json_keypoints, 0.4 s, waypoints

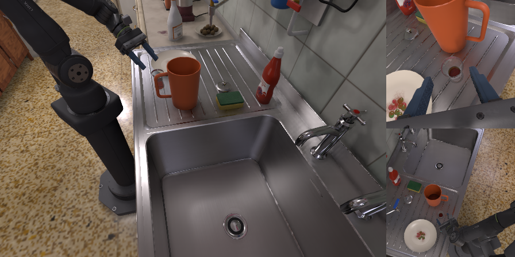R 203 212 390, 76 7 -65, 11 -99 1, 66. Camera 749 -236 802, -38 52 -77, 80 60 1
{"arm": {"points": [112.6, 203.2, 467.9, 198.8, 254.8, 389.5, 207.8, 169.5, 390.2]}}

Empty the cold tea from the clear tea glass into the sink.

{"arm": {"points": [107.9, 199.7, 461.6, 196.0, 249.8, 384.3, 203.0, 164.3, 384.5]}}
